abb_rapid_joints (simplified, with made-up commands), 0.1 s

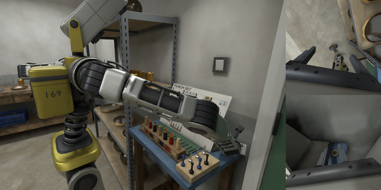R joints 66 44 -114 50 64 20 -148, 650 -358 32, 85 29 -44, 32 -95 0, 28. L joints 94 139 -106 134 -101 83 -133, 120 471 144, 0 0 -100, 78 -63 0, 110. Torso joints 485. Base. Camera -79 -628 482, 54 80 -28, 83 -56 -2
T_ROB_R: MoveAbsJ [66.2,43.9,-114.2,50.1,64.1,19.7,-147.7], v10, fine, tool0;
T_ROB_R: g_MoveTo 27.8;
T_ROB_L: MoveAbsJ [93.7,139.4,-105.5,134.3,-101.4,82.9,-132.7], v10, fine, tool0;
T_ROB_L: g_MoveTo 110.0;
Set_torso [484.8];
Set_base [0.0,0.0,0.0];

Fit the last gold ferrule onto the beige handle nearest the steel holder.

T_ROB_R: MoveAbsJ [64.0,41.3,-114.7,45.3,63.2,22.1,-145.6], v200, fine, tool0;
Set_base [-0.1,0.0,0.0];
